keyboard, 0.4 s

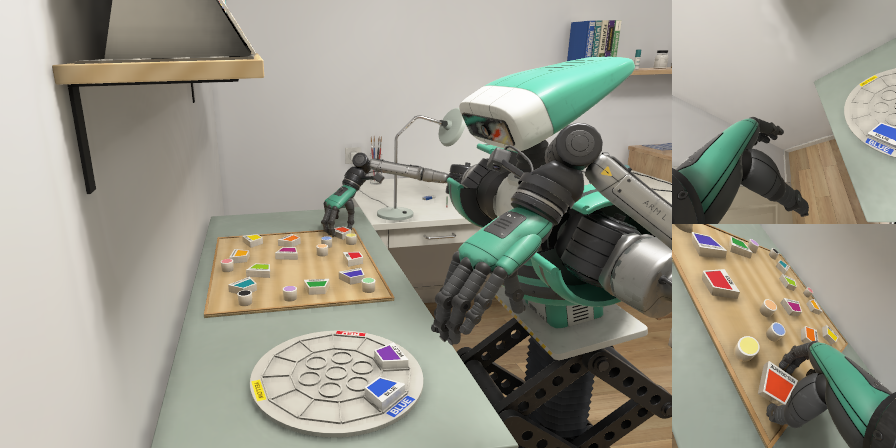R 2 544 1582, 0 100 0, -79 0 -62, 56, tips 15 11 124, 24 82 125, 6 82 125, -10 41 66, -22 40 59. L 170 315 582, 0 100 0, 91 0 42, 96, tips 15 12 123, 21 -106 124, 4 -106 125, -13 -107 122, -28 -104 102. Base. Camera 570, -1 32 95, 100 2 0

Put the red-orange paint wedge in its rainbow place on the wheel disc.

R> x9 thumb 0 5 0 index 0 -5 0 middle 0 -5 0
